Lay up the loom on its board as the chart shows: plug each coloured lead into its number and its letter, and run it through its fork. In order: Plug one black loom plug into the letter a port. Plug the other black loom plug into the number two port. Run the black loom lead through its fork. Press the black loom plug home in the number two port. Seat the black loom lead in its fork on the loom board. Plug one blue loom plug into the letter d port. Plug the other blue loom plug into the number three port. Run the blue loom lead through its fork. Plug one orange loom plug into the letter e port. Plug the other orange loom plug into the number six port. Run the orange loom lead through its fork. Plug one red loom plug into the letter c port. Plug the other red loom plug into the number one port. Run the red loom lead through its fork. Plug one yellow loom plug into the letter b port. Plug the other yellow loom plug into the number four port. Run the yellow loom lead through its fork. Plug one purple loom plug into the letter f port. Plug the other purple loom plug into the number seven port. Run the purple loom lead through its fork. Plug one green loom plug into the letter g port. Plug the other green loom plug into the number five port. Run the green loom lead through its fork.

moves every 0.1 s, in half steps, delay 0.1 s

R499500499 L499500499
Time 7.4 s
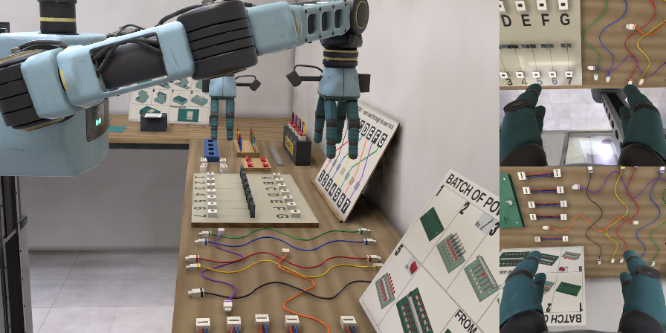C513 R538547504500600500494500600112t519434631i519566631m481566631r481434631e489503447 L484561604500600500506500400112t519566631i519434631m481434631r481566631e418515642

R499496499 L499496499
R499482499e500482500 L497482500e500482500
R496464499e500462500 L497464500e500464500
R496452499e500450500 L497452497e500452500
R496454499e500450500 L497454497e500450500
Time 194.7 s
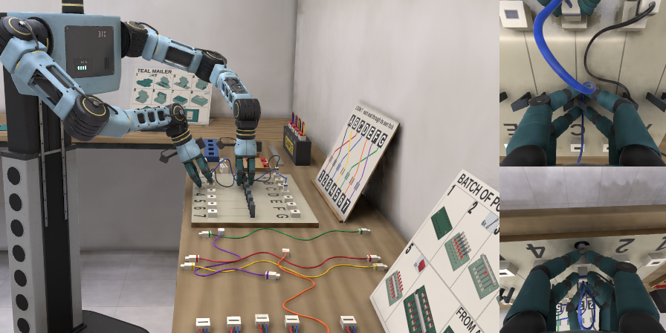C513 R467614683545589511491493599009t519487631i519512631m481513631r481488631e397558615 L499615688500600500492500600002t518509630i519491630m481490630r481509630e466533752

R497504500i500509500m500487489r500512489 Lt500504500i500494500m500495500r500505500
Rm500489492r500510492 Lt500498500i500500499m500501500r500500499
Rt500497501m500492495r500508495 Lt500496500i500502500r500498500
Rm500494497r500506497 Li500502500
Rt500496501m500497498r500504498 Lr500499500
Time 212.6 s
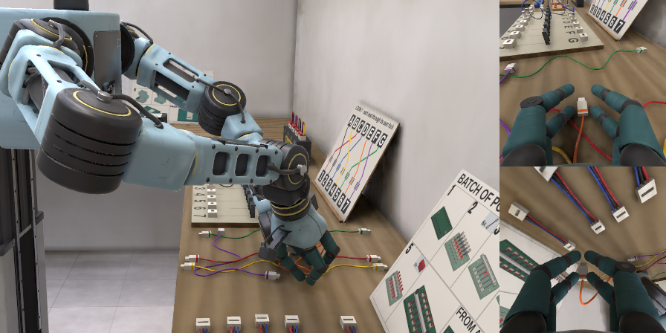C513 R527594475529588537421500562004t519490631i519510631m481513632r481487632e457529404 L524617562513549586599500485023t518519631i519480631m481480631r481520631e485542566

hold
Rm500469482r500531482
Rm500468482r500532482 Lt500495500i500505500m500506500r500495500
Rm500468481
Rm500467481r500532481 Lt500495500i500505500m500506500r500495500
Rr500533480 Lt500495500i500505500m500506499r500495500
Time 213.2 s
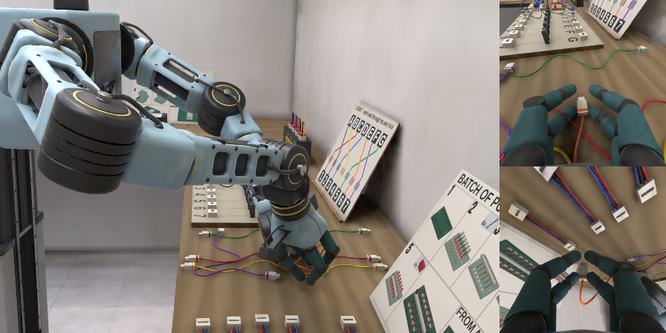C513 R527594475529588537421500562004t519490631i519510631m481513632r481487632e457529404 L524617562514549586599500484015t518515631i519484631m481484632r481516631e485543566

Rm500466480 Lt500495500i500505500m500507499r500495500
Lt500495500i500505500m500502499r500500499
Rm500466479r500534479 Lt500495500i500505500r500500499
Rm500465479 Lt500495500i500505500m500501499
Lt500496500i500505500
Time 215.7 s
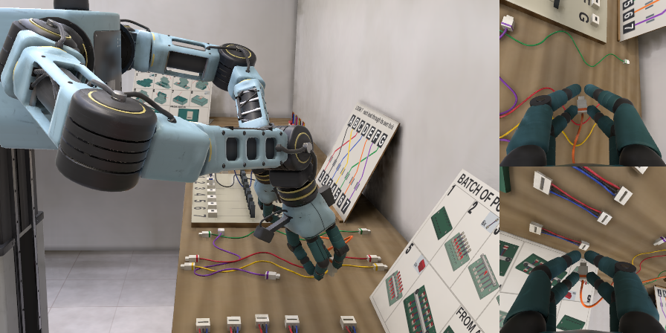C513 R532591473535592521452498588004t519490631i519510631m481513632r481487632e461529406 L522597559531581550588455517003t518510631i519490631m481486633r481514633e490523598

R525482488494564500500 L493470482436470475500m500511496r500490496
R524482490496564499500 L493470482434470479500m500512496r500489496
R524482490496564496500 L493470485435470482500m500513495r500489495
R525482488497564494500 L493470485435470487500r500488495
R524482487498564490500 L493470485433468492500m500514495
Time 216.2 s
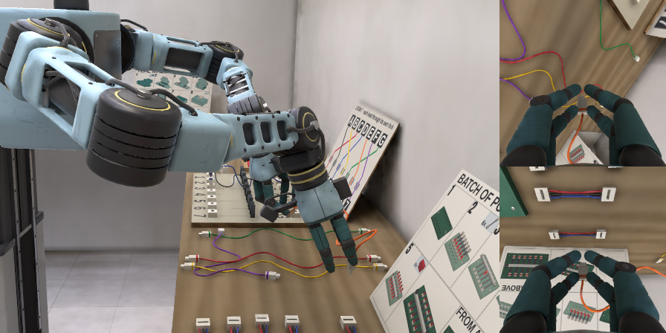C513 R538587470539592499499501600004t519490631i519510631m481513632r481487632e468529411 L521591554539591516571459557003t518510632i519490631m481486633r481513632e482521616

R524482487498564487500 L494470483432468496500m500515494r500487495
R524482490497562486500 L494472483434470500500m500515493r500486494
R520486491498554487500 L494476486443474501500m500516493
R515490493498542487500 L494482489455480501500m500516493
R508494494500526492500 L496490493470488502500m500517493r500485493
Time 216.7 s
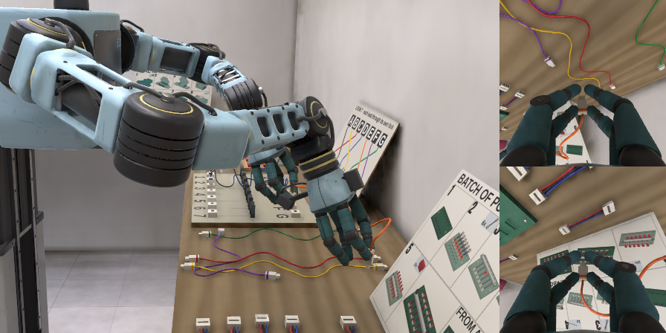C513 R544583467542588479544500590004t519490631i519510631m481513632r481487632e474530417 L520584550542589482554492584003t518510632i519490631m481486632r481513632e470523629

Lm500517492r500484493
Lm500518492
Lm500519491r500483492
Lr500482492
Lm500520491
Lr500481492
Lm500521490r500480491 B500504503
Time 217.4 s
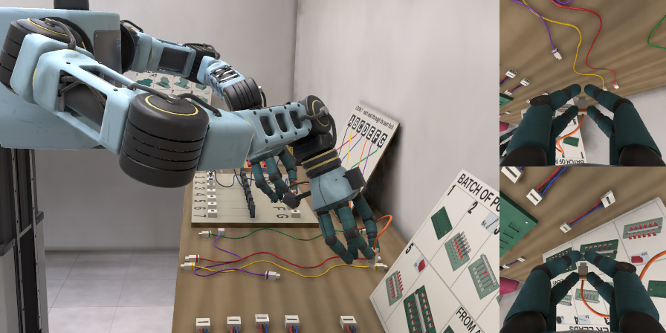C513 R545582466543587476551499586004t519490631i519510631m481513632r481487632e475531419 L519583549542587475551500586003t518510632i519490631m481487632r481513632e467523632

B500511510
B500520517
Lm500522489r500479490 B500529524
Lm500523489r500478490 B500537531
B499543538
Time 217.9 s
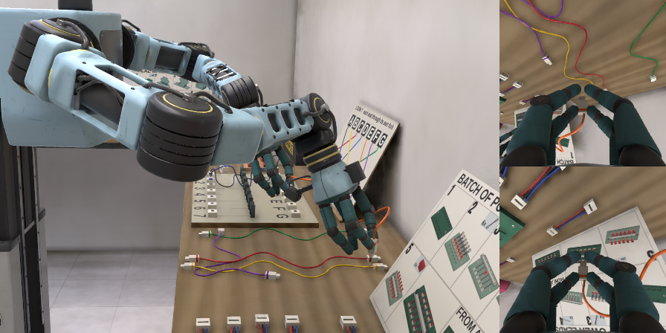C513 R547582480544587478547499588004t519490631i519510631m481513632r481487632e479531431 L518583562543587477547500588003t518510632i519490631m481487632r481513632e461523643

Lm500524488r500477489 B499549543
B499555547
Lm500525487r500476488 B498559550
B498562553
Lr500475488 B498564555
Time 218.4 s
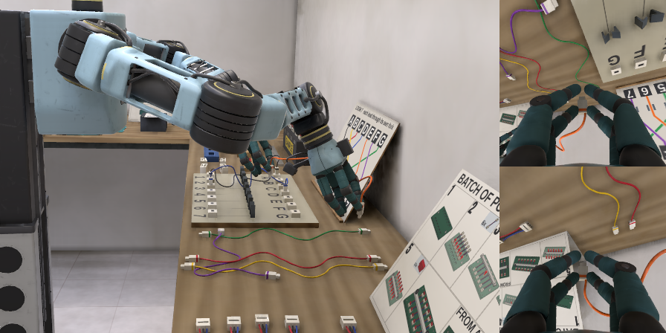C513 R551582533547587485531499595004t519490631i519510631m481513632r481487632e492531472 L508583608546587485531500595003t518510632i519490631m481487632r481513632e438523678

Lm500526486r500474487 B498565556
B498564555
Lm500527486 B498562554
Lm500527485r500473486 B498559551
Lm500528485 B498555548
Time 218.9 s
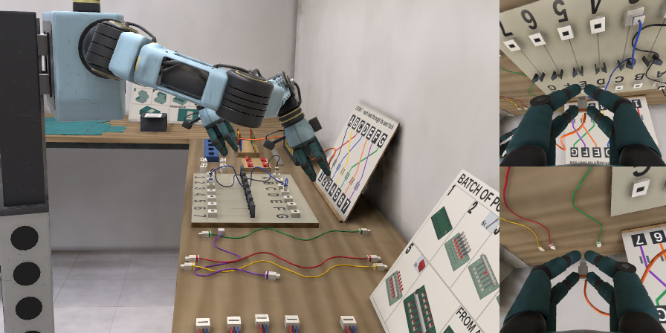C513 R542582598549587495511499599004t519490631i519510631m481513632r481487632e497531526 L484583663548587495511500599003t518510632i519490631m481487632r481513632e402523716

Lr500472486 B499550543
Lm500529484r500472485 B499544538
Lr500471485 B500537532
B500530525
Lm500530483r500470484 B500521518
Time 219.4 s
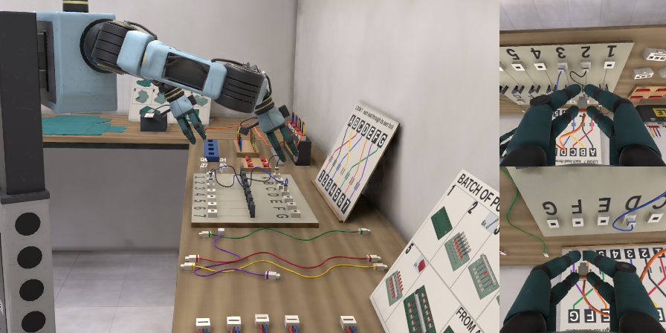C513 R526582644549587503495500600004t519490631i519510631m481513632r481487632e494531566 L459583699549587502495500600003t518510632i519490631m481487632r481513632e370523739

B500512511
Lm500531482r500469483
hold
hold
Lm500532481r500468482
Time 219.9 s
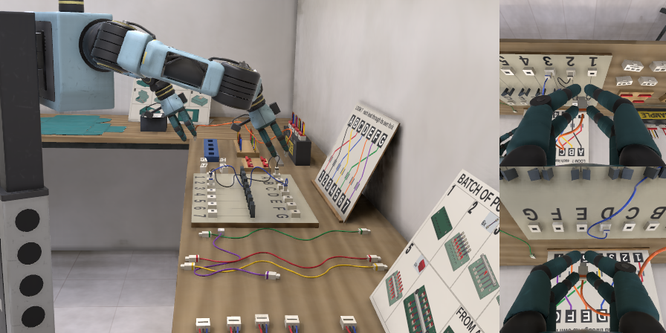C513 R522582654549587505491499600004t519490631i519510631m481513632r481487632e492531575 L453583707549587504491500600003t518510632i519490631m481487632r481513632e362523744

hold
Lm500533481
Lm500533480r500467481
Lm500534480
Lm500534479r500466480
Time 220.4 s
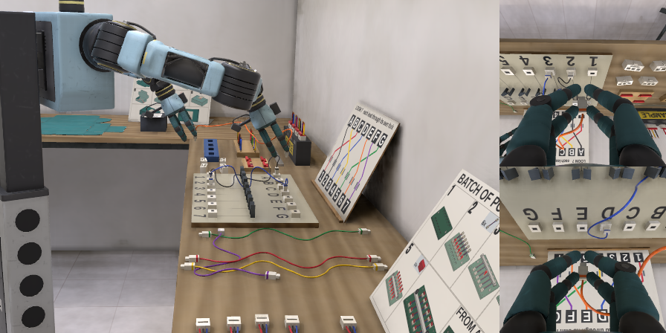C513 R522582654549587505491499600004t519490631i519510631m481513632r481487632e492531575 L453583707548587504491500600003t518510632i519490631m481487632r481513632e362523744

hold
Lm500535479
Lm500535478r500465479
hold
R500514500 L499506499m500536478
R503534500500500497500 L497514497m500536477r500464478
R507566498497498494500 L497526497
R510594498496498493500 L494536497m500537476r500464477
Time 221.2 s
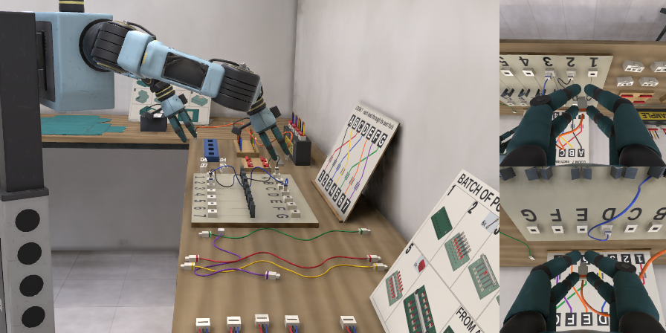C513 R523586654550587505491500600004t519490631i519510631m481513632r481487632e492532575 L453584707548587504491500600003t518510632i519490631m481487632r481513632e362524744

R510598498496498493500 L494536497
R508582500 L494532497r500463477
R504552498498498496500 L497520497
Lm500537476
R499510499 Lm500538475
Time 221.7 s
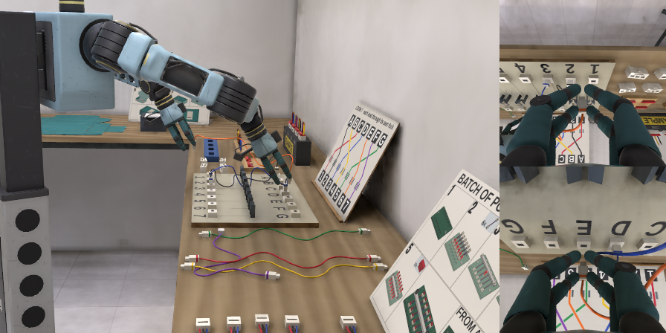C513 R525602654553585503490503599004t519490631i519510631m481513632r481487632e490538578 L452591706548587504491500600003t518510632i519490631m481487632r481513632e362527743

R499504499501500499500
Lr500463476
hold
hold
hold
hold
hold
Lr500463475
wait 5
R497512500500500503500
R499522501499500504500
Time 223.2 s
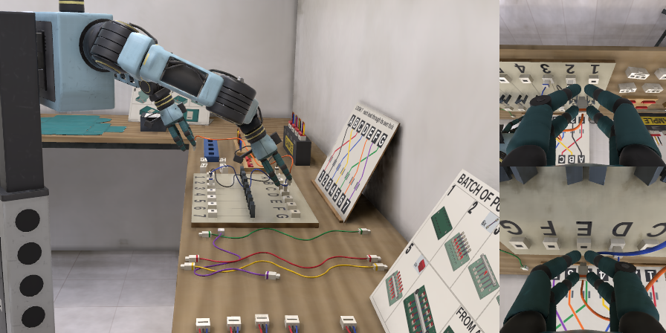C513 R525603654553584503490503599004t519490631i519510631m481513632r481487632e490539578 L452591706548587504491500600003t518510632i519490631m481487632r481513632e362527743

R499530501499500504500
R499532499499500504500
R499530499
R499526499
R499522499
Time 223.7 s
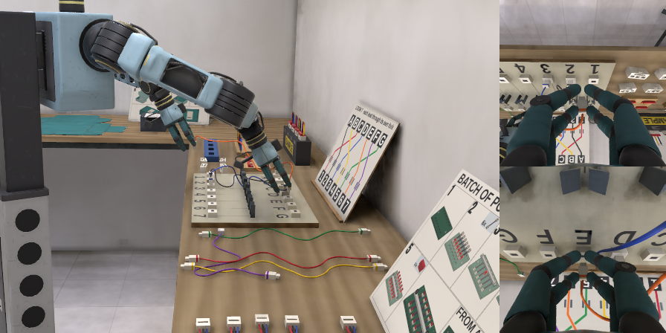C513 R525609654551586502490503599004t519490631i519510631m481513632r481487632e489541580 L452591706548587504491500600003t518510632i519490631m481487632r481513632e362527743

R499518499
R499514499
R499512499
R500514497
R500516497
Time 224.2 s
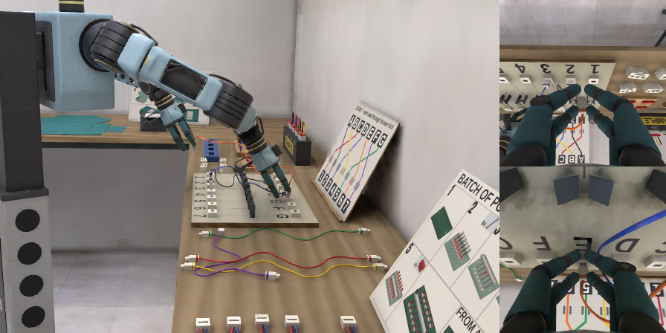C513 R525612654551586503490503599004t519490631i519510631m481513632r481488632e488542580 L452591706549587504491500600003t518510632i519490631m481487632r481513632e362527743

R500516497 L500502497
hold
hold
hold
R500516497
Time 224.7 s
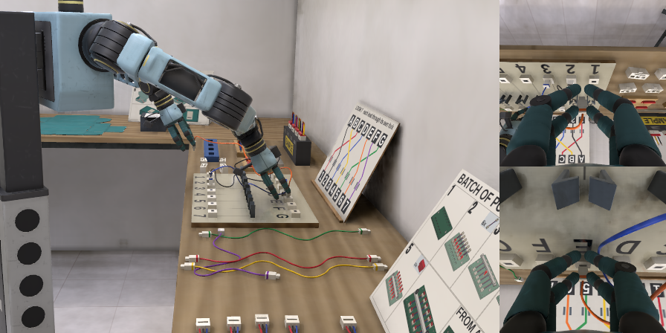C513 R525613654552586503490503599004t519490631i519510631m481513632r481488632e488543580 L452591706549587504491500600003t518510632i519490631m481487632r481513632e362527743

R501518499
R501520499
R501522499
Rm500463475
hold
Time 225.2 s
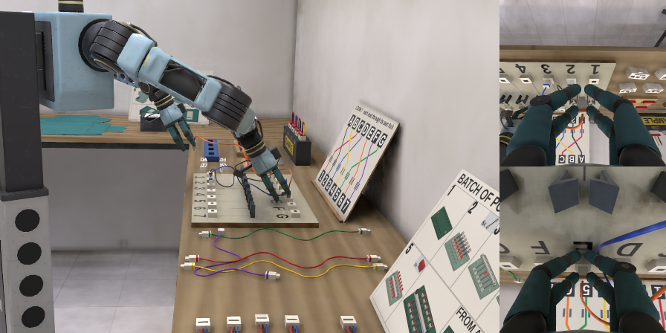C513 R525614654552586503490503599004t519490631i519510631m481512632r481487632e488543581 L452591706549587504491500600003t518510632i519490631m481487632r481513632e362527743

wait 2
R501504499
R501496499e506490500
hold
L500500500
R500498500
